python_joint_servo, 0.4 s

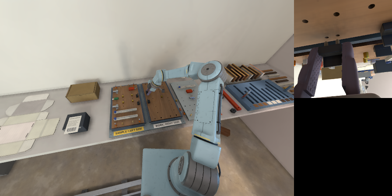R joints 21 59 52 93 -32 49 -88, 591 193 43, -10 49 -87, -98 -21 -1, 29. Torso joints 488. Base. Head 2 49. Camera 17 187 656, 65 2 -76, 3 -100 0
arm.servo_j([0.360, 1.030, 0.904, 1.630, -0.550, 0.848, -1.541])
arm.gripper.move(0.029)
torso.move(0.488)
base.move(0.000, 0.000, 0.000)
head.move(0.026, 0.863)

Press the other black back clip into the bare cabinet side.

arm.servo_j([0.365, 1.057, 0.913, 1.620, -0.547, 0.854, -1.562])
arm.gripper.move(0.000)
head.move(0.025, 0.862)
